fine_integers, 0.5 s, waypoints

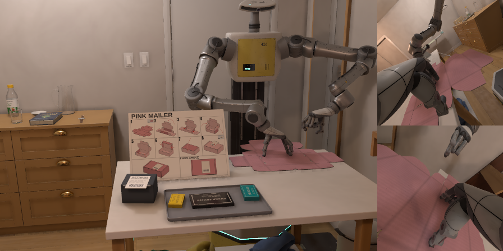R 568 3 16, 2 3 -100, -1 100 3, 104, tips 9 -10 132, 25 113 135, 3 115 135, -12 114 131. L 475 206 90, 2 -29 -96, -7 95 -29, 30, tips 15 -19 122, 16 -83 123, 7 -47 80, -11 -44 71. Base. Camera 2360 -526 633, -97 6 -25, 6 100 -2
56816,291,1602,-103,31192,444,10370,884,-990,13232,2476,11267,13471,285,11530,13524,-1169,11385,13109,47497,20635,8970,-1107,30914,-4603,2952,1455,-1920,12205,1629,-8271,12346,658,-4713,8025,-1089,-4370,7098,0,0,0

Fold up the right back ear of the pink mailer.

56291,263,444,-290,31402,-43,9431,980,-616,13334,2472,11265,13471,1149,11307,13588,-1162,11451,13094,47926,19354,3129,-4767,29341,-7311,2958,1443,-1945,12184,1619,-8269,12284,663,-4712,8011,-1089,-4369,7105,-2,12,0
